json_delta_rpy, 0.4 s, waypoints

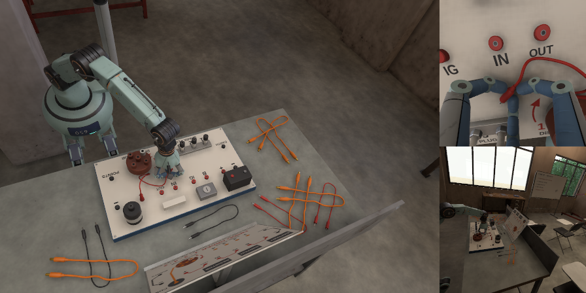R 533 279 32, 2 -1 -100, -65 -76 -1, 16, tips 0 -18 132, 13 8 131, -12 8 132. Base. Camera 1153 115 1047, -52 32 -79, 40 91 10

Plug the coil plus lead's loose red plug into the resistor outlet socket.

{"arm": {"position": {"x": 0.0, "y": 0.0, "z": 3.9}, "rotation": {"roll": 0.1, "pitch": -0.1, "yaw": 0.2}, "grip": 0.21, "thumb": {"thumb_x": 0.0, "thumb_y": -7.3, "thumb_z": -0.2}, "index": {"index_x": 7.2, "index_y": 3.6, "index_z": 1.0}, "middle": {"middle_x": -7.4, "middle_y": 3.9, "middle_z": 0.9}}, "base": {"forward": 0.1, "left": -0.4, "turn_left": 0.0}}
